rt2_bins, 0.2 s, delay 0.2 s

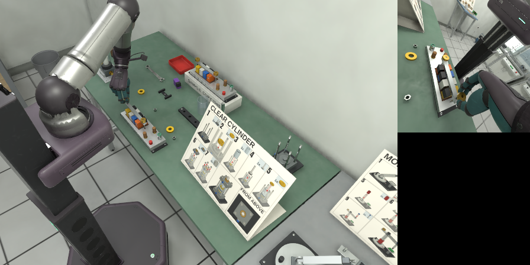R 399 192 105, -2 -3 -100, -85 -52 4, 16, tips 15 30 124, 24 59 126, 6 62 125, -10 43 56, -22 42 51. Base. Camera -174 -697 1009, 51 41 -75, 63 -78 0

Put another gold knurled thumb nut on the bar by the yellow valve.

0 128 128 126 128 128 127 252 128 128 128 128 128 128 128 128 128 128 128 128 128 128 128 128 128 128
